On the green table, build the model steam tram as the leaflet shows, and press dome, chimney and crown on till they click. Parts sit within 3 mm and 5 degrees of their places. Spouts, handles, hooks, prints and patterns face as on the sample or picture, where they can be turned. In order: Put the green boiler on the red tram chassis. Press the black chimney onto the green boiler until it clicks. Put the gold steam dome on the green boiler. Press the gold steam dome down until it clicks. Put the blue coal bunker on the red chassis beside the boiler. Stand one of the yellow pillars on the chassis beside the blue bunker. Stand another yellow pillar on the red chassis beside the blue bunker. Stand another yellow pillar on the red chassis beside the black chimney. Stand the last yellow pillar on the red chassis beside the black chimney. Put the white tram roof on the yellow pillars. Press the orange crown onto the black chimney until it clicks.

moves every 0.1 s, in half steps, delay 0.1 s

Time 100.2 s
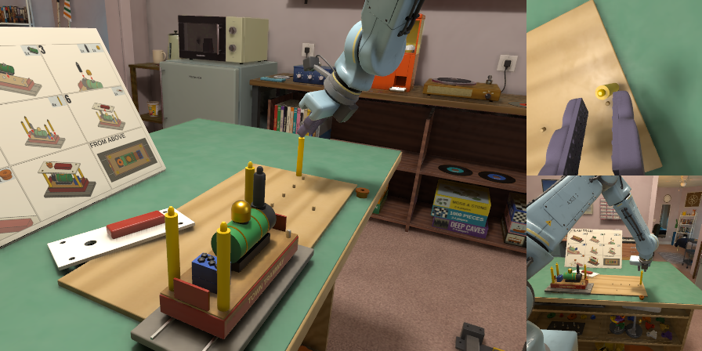C521 R527551439456583535563500578021e554450364

R489544506
R490536503
R493524501
R493516498
hold
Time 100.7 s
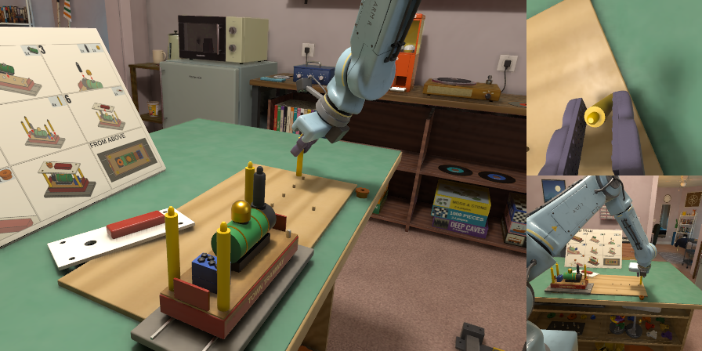C521 R524559440457583536563500578021e552456367

R499502498
hold
R500500500500500500484
hold
R500500500
hold
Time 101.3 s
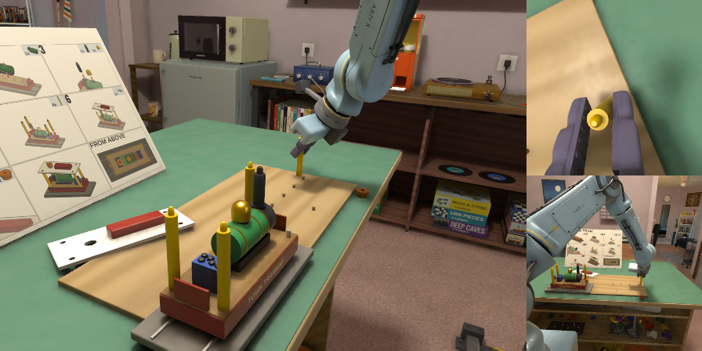C521 R524559439457583536563499578011e552456367

hold
hold
hold
hold
R500484500
R499464496
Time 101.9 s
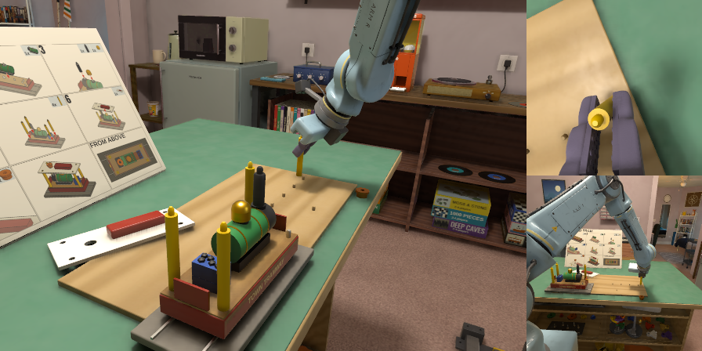C521 R524559439457583536563500578010e552455367

R497440477500494500500
R493432457500488500500
R491434432500482500500
R487446415499476498500
R485460403497474500500
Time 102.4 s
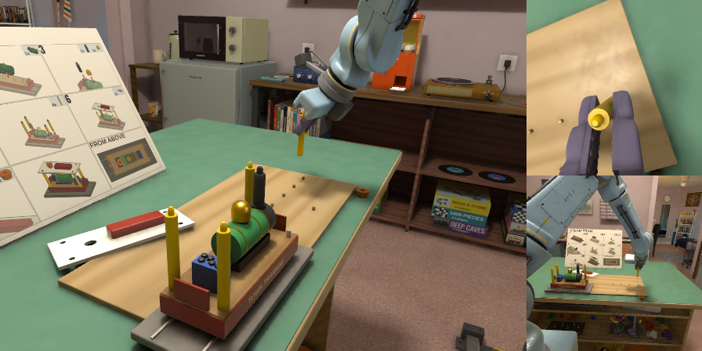C521 R522544428453583531554499584010e556441355

R485472401498472501500
R484478396500472500500
R483482395500474500500
R483490395499474498500
R486494395499472498500
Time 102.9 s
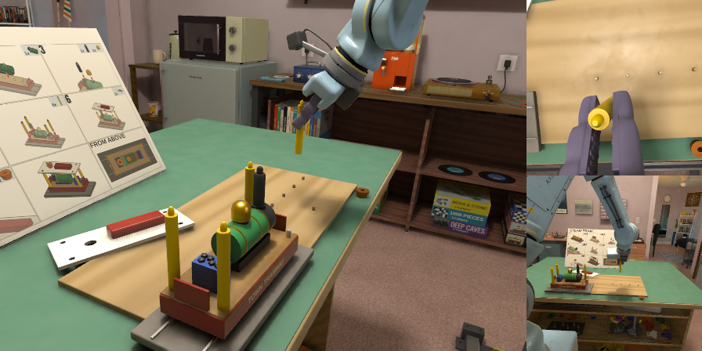C521 R518536401447583518532500595010e562430342

R486498392500472500500
R486502392498474501500
R485510393498474501500
R486516398500474500500
R486524405499480498500
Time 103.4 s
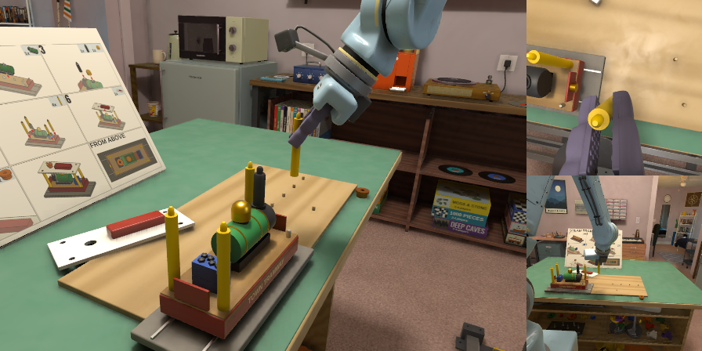C521 R515537375444583505510500600010e564425334

R489532421499486498500
R493536451
R498534478
R499520493
hold
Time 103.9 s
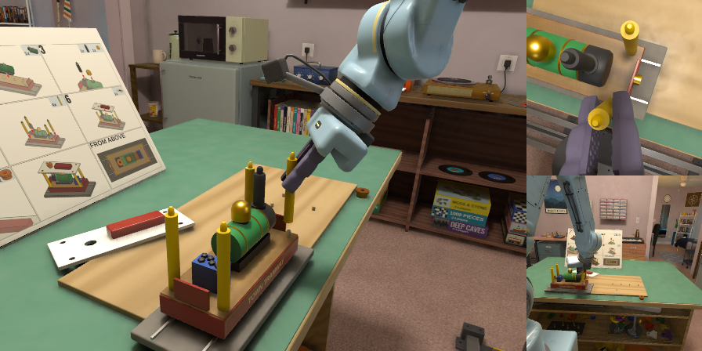C521 R512545357444583499499501600010e558427331

hold
hold
R501502502
R504504502501498502500
hold
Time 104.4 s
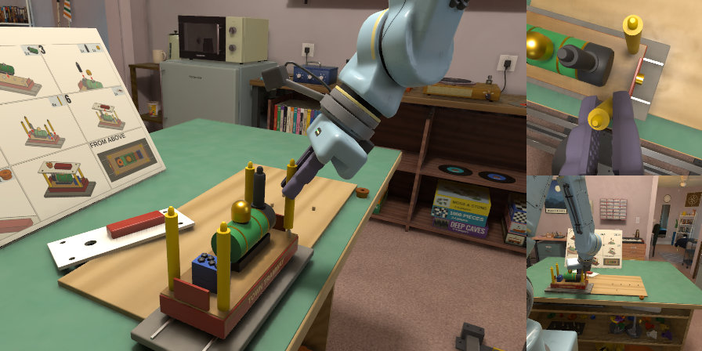C521 R512546357444583499498500600010e557427332

hold
hold
R500502500
R500504500
R500506500
R500508500
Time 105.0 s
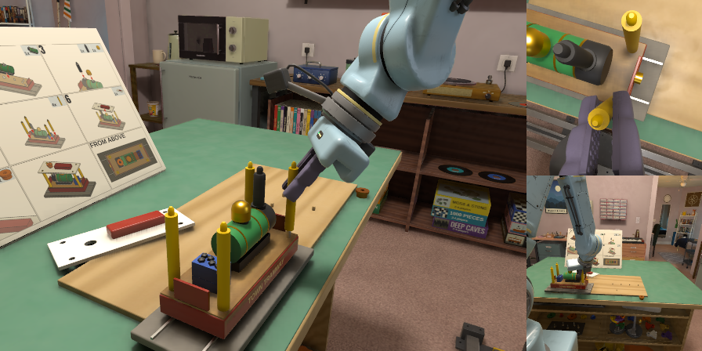C521 R513546357444583499498500600010e557428332

R500512500
R500516500500502500500
R500518500
R500518500
hold
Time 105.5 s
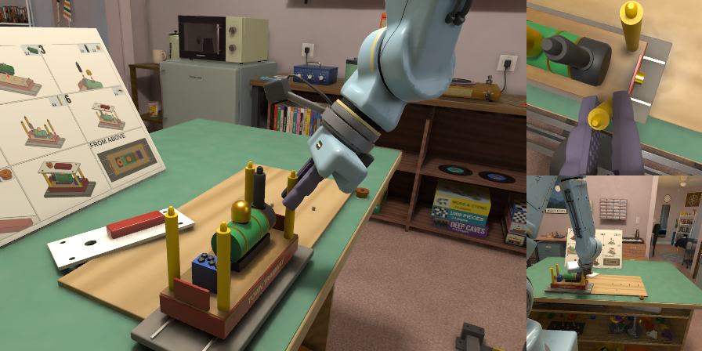C521 R513549357443582499499500600010e554430334

hold
R498508501
R498502501500500497510
R498500501500500497508
hold
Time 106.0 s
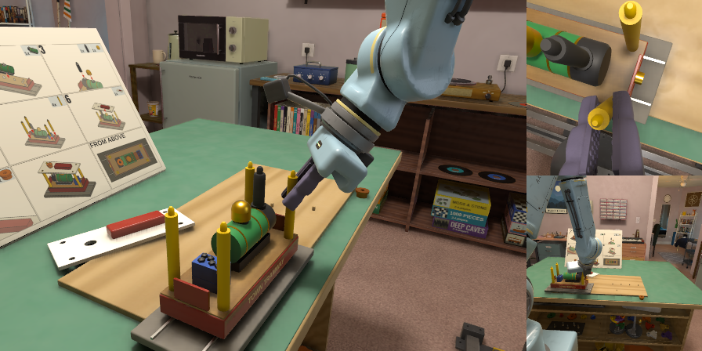C521 R513549357444583499499501600013e554430334

hold
hold
hold
R504484505
R508470506
R514458504
